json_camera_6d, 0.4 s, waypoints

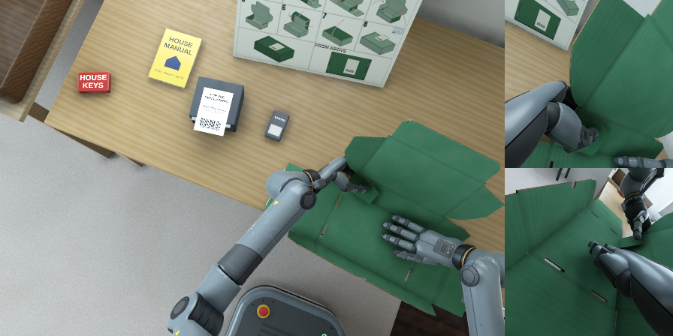R 430 211 1116, 5 15 99, -87 -48 12, 29, tips 58 103 74, 33 143 96, 6 155 98, -22 144 96. L 283 40 1083, 86 45 23, -32 84 -43, 8, tips 16 -34 122, 25 -60 125, 6 -58 124, -13 -55 121. Base. Camera 1888, 0 -16 -99
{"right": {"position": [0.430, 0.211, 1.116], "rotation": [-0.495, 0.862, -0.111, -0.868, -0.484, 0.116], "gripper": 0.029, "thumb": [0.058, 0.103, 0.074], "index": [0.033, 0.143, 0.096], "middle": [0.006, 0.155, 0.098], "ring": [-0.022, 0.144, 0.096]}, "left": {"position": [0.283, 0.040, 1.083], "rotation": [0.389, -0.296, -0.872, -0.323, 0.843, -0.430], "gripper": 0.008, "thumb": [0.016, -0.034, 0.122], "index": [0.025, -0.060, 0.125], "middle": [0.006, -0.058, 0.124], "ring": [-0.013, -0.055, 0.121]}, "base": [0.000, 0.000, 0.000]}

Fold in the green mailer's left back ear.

{"right": {"position": [0.437, 0.221, 1.131], "rotation": [-0.501, 0.855, -0.138, -0.858, -0.469, 0.211], "gripper": 0.015, "thumb": [0.058, 0.103, 0.074], "index": [0.033, 0.140, 0.099], "middle": [0.006, 0.123, 0.124], "ring": [-0.022, 0.144, 0.096]}, "left": {"position": [0.284, 0.039, 1.085], "rotation": [0.391, -0.298, -0.871, -0.321, 0.842, -0.432], "gripper": 0.043, "thumb": [0.017, -0.013, 0.123], "index": [0.027, -0.081, 0.124], "middle": [0.006, -0.076, 0.125], "ring": [-0.015, -0.075, 0.121]}, "base": [0.000, 0.000, 0.000]}
